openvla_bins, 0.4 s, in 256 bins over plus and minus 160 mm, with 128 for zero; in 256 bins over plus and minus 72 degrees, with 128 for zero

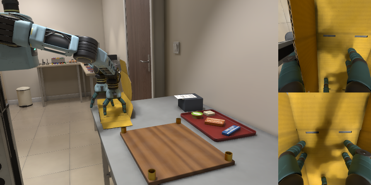R -141 107 1206, 3 97 24, -97 9 -22, 95, tips 18 -56 131, 19 56 131, -19 56 132, -19 -57 131. L -231 73 1308, -1 97 22, 97 -4 24, 112, tips 19 66 131, 19 -64 132, -19 -66 132, -19 66 131. Base. Camera 401, -4 -97 -24

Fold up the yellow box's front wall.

128 128 128 128 128 128 183 129 127 128 128 129 128 128 129 127 128 128 128 127 131 129 128 128 128 255 128 128 128 128 127 127 128 128 127 128 128 128 128 128 128
